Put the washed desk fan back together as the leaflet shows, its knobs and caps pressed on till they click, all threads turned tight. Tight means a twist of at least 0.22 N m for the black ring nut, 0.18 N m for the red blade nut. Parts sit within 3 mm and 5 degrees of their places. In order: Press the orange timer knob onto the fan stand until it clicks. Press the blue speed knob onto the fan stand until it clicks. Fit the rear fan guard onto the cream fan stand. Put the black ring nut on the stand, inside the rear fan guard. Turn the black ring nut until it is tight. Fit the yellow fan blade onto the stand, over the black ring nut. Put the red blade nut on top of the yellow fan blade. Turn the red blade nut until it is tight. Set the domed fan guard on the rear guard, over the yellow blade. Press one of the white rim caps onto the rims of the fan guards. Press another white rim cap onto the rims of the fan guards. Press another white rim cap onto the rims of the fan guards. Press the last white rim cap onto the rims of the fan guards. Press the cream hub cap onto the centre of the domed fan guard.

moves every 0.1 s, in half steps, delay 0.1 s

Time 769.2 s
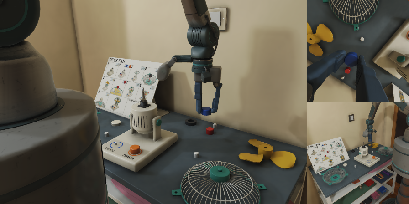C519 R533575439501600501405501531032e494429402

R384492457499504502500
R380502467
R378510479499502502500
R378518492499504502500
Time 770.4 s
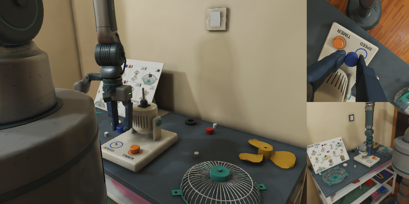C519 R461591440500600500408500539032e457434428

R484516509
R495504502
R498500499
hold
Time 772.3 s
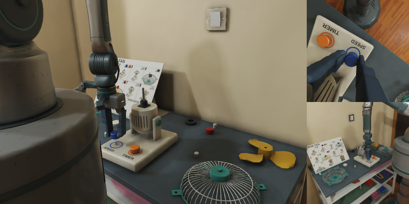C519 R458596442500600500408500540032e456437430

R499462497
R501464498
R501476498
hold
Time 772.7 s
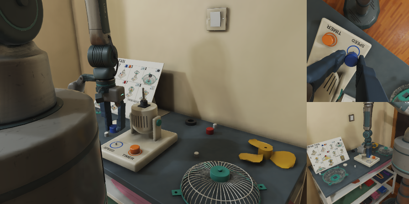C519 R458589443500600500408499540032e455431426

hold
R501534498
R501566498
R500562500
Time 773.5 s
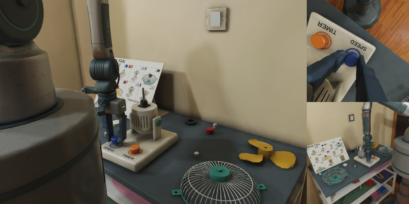C519 R458602443500600500408500540032e456444434

R499520497
R499526497
R501536498
R499538497
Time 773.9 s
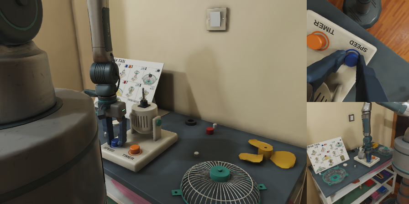C519 R458604443500600500408500540032e457446435

hold
R501528498
R501516496
R501504498
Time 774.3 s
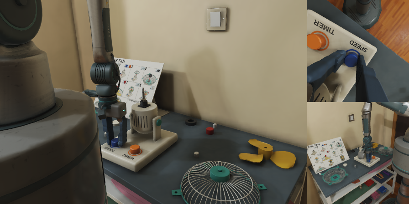C519 R458604443500600499408500540032e457446435

R499494497
R499492497
hold
hold
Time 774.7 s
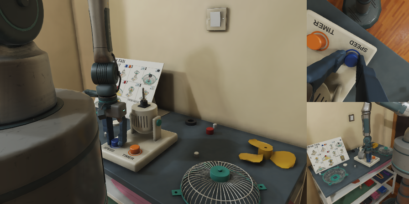C519 R458604443500600500408500540032e457446435

R499492497503500499510
hold
hold
R499492497500500500500
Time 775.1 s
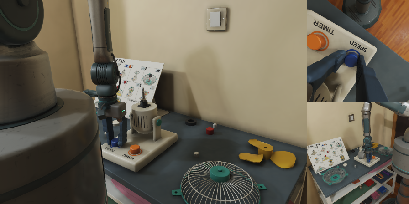C519 R458604443500600500408500540040e457445434

R501492496
R498474499
R493452502
R478444509500494500500
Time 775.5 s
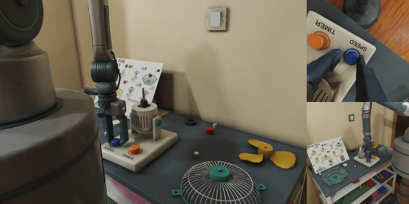C519 R458600443500600500408500540042e455440432

R461450522500490500500
R438460540500484500500
R420468555500478500500
R408474563500476500500
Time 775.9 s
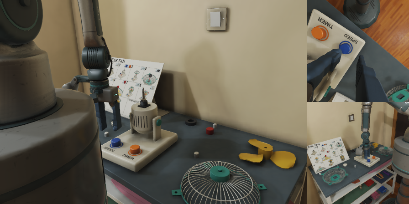C519 R447590450500600500405500531042e443433429

R406480565500476500500
R406484563500474500500
R406488563500474500500
R406492565499476502500
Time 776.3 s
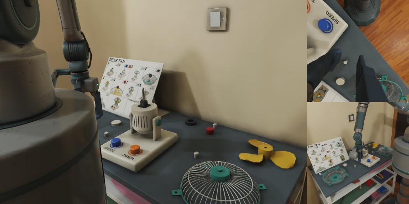C519 R427586465501600500401501513042e427434430

R406496565501476503500
R409504562502476501500
R417510556502478501500
R439518540502482501500
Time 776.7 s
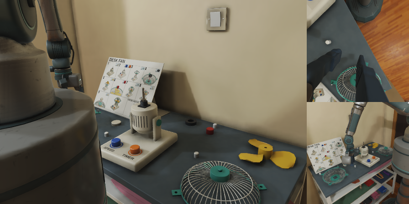C519 R406587479502600500400502494042e415442432

R465524522502490501500
R485516507
hold
hold
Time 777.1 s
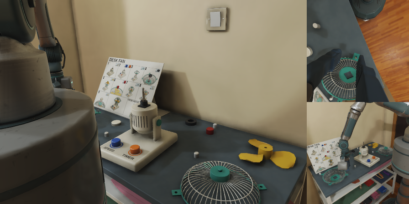C519 R399591484502600500401502488042e412446434

hold
R491504501500504500494
R482516504500508500500
R484548503500506500500
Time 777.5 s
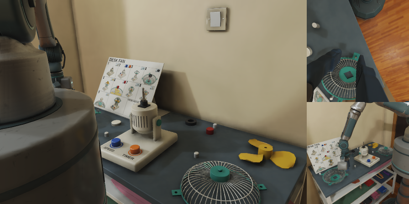C519 R398592485502600500401502490036e411448435

R494574498
R501572496
R501550498
R499524496
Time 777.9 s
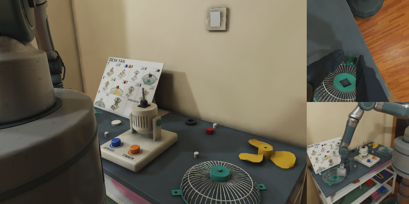C519 R397606485502600500400502492036e410460439

hold
hold
R501496498
hold
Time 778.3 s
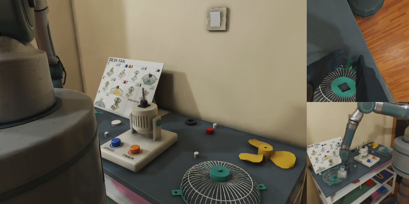C519 R397608485502600500400502492036e409461439

hold
R499498497500500500464
hold
hold
hold
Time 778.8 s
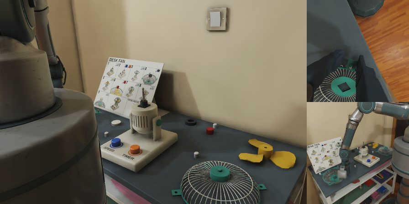C519 R397608485501600500400501492021e409461439

hold
hold
R501482496
R504458495
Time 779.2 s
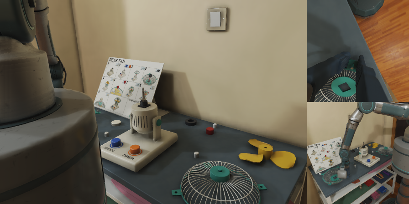C519 R397608485501600500400501492020e410460439

R515434488
R535416472
R557410458
R571410448
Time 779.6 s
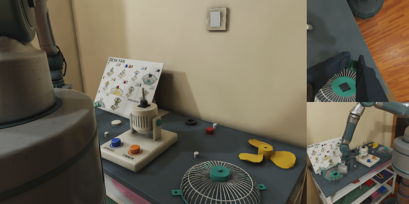C519 R402593481501600500400501491020e415444433

R577414444
R579416443
R581420443
R585424443
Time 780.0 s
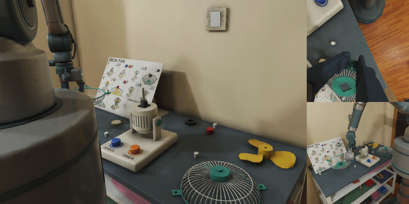C519 R419575469501600501400501492020e427425423

R588428442
R591430440500498500500
R593434439
R596438438499498497500
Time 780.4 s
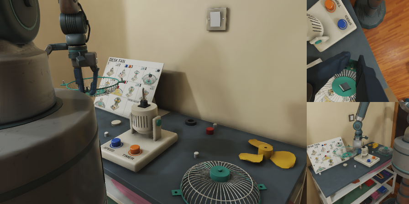C519 R438560457500600501400500491020e439411409

R596444438499498497500
R598450437
R603456436501498498500
R605464435501496498500
